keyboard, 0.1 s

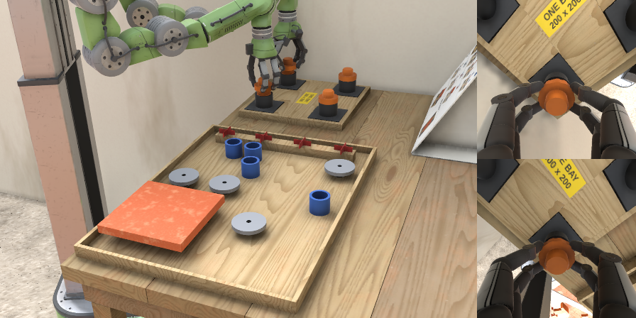R 47 623 1704, 0 100 0, 42 0 -91, 38, tips 19 -27 146, 18 28 146, -18 29 146, -18 -28 146. L 136 624 1890, 0 100 0, -93 0 -37, 40, tips 18 28 146, 18 -28 146, -18 -28 146, -18 28 146. Base. Camera 1515, -2 46 89, 100 5 0

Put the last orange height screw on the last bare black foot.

R> d1 e2 x15 thumb 0 -2 1 index 0 3 2 middle 0 2 1 ring 0 -2 2 L> a1 f1 e1 x15 thumb 0 2 1 index 0 -3 1 middle 0 -2 2 ring 0 3 1
